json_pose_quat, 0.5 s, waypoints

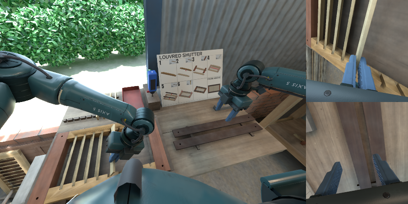R 399 -384 106, 0 0 -100, -100 -8 0, 60. L 287 103 69, -9 57 -82, 7 -82 -58, 6. Base. Head -9 43. Camera 111 -12 493, 72 -11 -68, -15 -99 0
{"right": {"position": [0.399, -0.384, 0.106], "rotation": [0.001, 0.734, -0.679, -0.003], "gripper": 0.060}, "left": {"position": [0.287, 0.103, 0.069], "rotation": [0.301, -0.952, -0.045, 0.033], "gripper": 0.006}, "base": [0.000, 0.000, 0.000], "head": [-0.152, 0.751]}

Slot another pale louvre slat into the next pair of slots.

{"left": {"position": [0.289, 0.110, 0.059], "rotation": [0.304, -0.951, -0.042, 0.027], "gripper": 0.000}}
